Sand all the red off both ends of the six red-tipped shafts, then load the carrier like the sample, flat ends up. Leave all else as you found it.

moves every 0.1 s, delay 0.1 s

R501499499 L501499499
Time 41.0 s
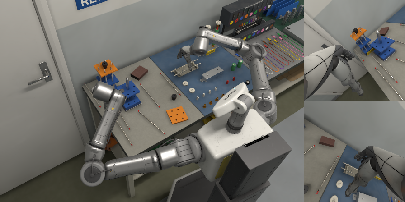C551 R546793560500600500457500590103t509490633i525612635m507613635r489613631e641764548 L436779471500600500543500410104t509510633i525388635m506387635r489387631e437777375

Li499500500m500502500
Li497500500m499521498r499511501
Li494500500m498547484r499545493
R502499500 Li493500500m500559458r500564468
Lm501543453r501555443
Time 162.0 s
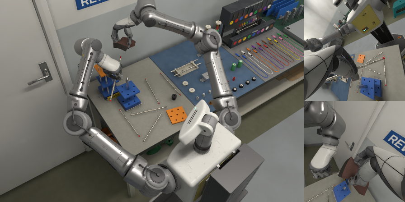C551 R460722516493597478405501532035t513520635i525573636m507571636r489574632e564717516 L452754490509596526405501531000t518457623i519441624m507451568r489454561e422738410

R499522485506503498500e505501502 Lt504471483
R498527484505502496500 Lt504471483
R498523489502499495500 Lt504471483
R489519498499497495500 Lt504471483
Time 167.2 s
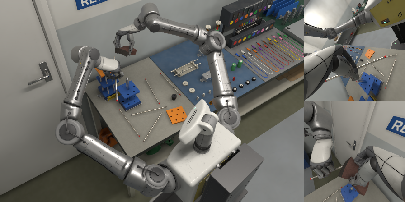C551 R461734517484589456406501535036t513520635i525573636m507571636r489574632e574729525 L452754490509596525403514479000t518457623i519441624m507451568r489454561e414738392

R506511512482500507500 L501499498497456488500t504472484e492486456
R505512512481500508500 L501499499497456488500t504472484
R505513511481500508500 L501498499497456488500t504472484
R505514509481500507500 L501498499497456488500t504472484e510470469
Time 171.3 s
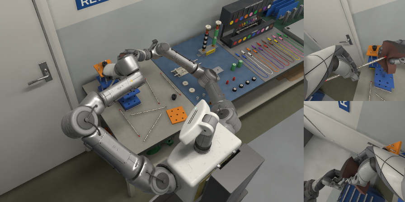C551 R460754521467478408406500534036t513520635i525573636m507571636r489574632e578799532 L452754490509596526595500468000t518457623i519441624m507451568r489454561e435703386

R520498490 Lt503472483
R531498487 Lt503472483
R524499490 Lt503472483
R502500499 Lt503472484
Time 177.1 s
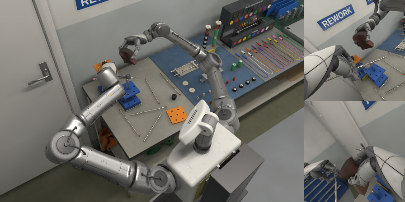C551 R463746524468539414406500535036t513520635i525573636m507571636r489574632e579771535 L452754490509596525517523404000t518457623i519441624m507451568r489454561e420717370

R499481493519500493500 L500499499504539510500t503472484
R498482492519500493500 L500499500504540510500t503472484
R498482490519500492500e487465492 L501499500504540510500t503472484
R497483488519500492500e487465491 L501499499504540510500t502472484
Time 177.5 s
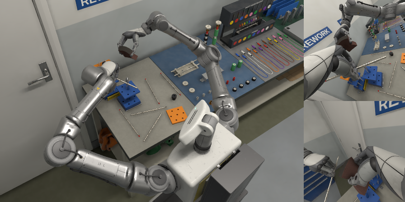C551 R463739522474566430406501535036t513520635i525573636m507571636r489574632e574753533 L452754490508596526454527416000t518457623i519441624m507451567r489454561e415727372

R497484486519500493500 L501499498503540510500t502472484
R496485485519500493500 L502498499503540510500t502472484
R496486485519500493500 L502499500503540510500t502472484e503520544
R496487484519500493500 L502499500503540510500t502472484
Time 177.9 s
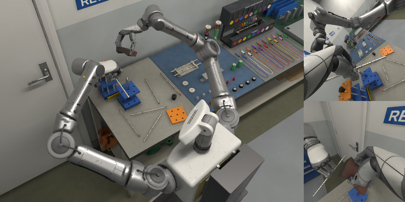C551 R461734518482585450406501535036t513520635i525573636m507571636r489574632e569740529 L452754490508596527413520455000t518457623i519441624m507451567r489454561e413736386

R496488484520500493500 L502499499503540510500t502472484
R497488485519500493500 L502499499502539510500t502472484e518503545
R497488487518500493500 L502500499502537510500t502472484
R498490489515500494500 L502499499502531509500t502472484
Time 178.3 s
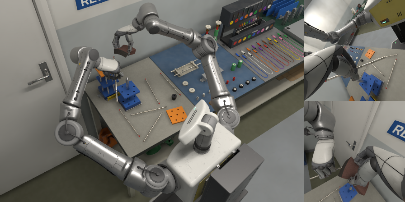C551 R460731513490595471406501535036t513520635i525573636m507571636r489574632e564733525 L452754490510596527400510501000t518457623i519441624m507451567r489454561e416739399

R498492491512500496500 L502499499501525508500t502472484
R498502493507499496500 L501499499500516505500t502472484
R498514496502498495500 L501499499500507503500t502472484
R489520500498497494500 Lt502472484
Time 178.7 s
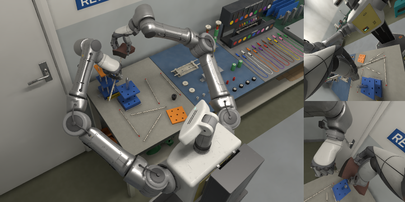C551 R459730511496599485406502535036t513520635i525573636m507571636r489574632e560727520 L452754490510596526405501532000t518457623i519441624m507451567r489454561e422738409

R478518504497496494500 Lt502472484
R487510501497496495500 Lt502472484
R510502495497497495500 Lt502472484
R529496491496497495500 Lt502472484
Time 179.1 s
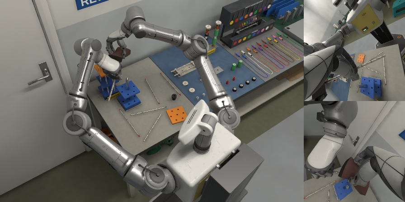C551 R454736512506598481405511529036t513520635i525573636m507571636r489574632e552729519 L451755490509596526405500532000t518457623i519441624m507451567r489454561e423738410

R534493490496496495500e515496504 Lt502472484
R515497496495496494500 Lt502472483
R489502503495496494500 L500500499t502472484
R470507507496497494500 Lt502472484
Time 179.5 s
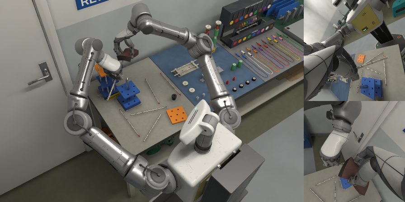C551 R462735510515596475405521523036t513520635i525573636m507571636r489574632e553728518 L452754490508596526405500532000t518457623i519441624m507451567r489454561e422738410

R466508506497498496500 Lt502472484
R486503501 Lt502472484
R513496496 Lt502472484
R532490493 Lt502472484
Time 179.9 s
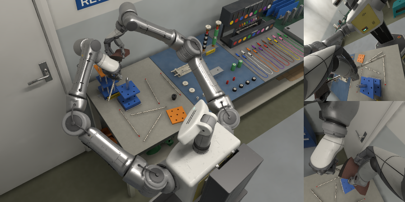C551 R454737511520594472405526520036t513520635i525573636m507571636r489574632e544728514 L451755490509596526405500532000t518457623i519441624m507451567r489454561e422738410

R536490492 Lt502472484
R516495496 Lt502472484
R489503502 Lt502472484
R479505503 Lt502472484
